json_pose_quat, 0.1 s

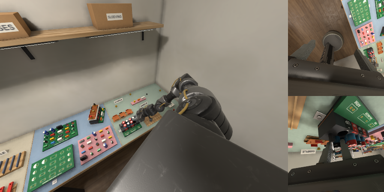R 467 -392 68, 62 36 -70, -50 87 0, 25. L 420 290 558, 0 0 -100, 50 -87 0, 110. Base. Head -52 44. Camera 101 -65 806, 44 -57 -69, -79 -61 0
{"right": {"position": [0.467, -0.392, 0.068], "rotation": [0.376, -0.239, 0.889, 0.101], "gripper": 0.025}, "left": {"position": [0.420, 0.290, 0.558], "rotation": [0.002, 0.966, 0.258, -0.001], "gripper": 0.110}, "base": [0.000, 0.000, 0.000], "head": [-0.910, 0.765]}

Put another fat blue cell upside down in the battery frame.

{"right": {"gripper": 0.040}, "left": {"position": [0.420, 0.290, 0.559]}}
